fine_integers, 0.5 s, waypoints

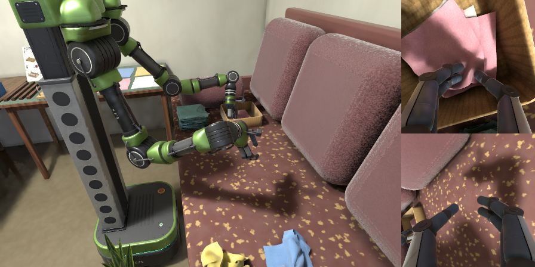R 593 -347 896, 57 17 -81, -35 -83 -42, 34, tips 0 -26 146, 12 25 147, -12 25 147. L 650 182 733, 15 0 -99, -51 -86 -8, 19, tips 0 19 145, 12 -16 147, -12 -19 146. Base. Camera 322 -1043 1454, 9 83 -55, 99 -14 -5
59324,-34729,89644,-26260,6840,-7622,3370,0,-2606,14574,1152,2468,14660,-1151,2480,14650,65026,18219,73334,-29791,8290,-2266,1943,0,1895,14516,1151,-1641,14669,-1152,-1875,14639,0,0,0

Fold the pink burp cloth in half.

59324,-34717,89651,-26259,6840,-7624,3413,0,-2663,14566,1152,2477,14654,-1151,2472,14639,65025,18223,73335,-29790,8289,-2266,386,0,1132,14519,1151,-699,14648,-1151,-1051,14657,7,1,1
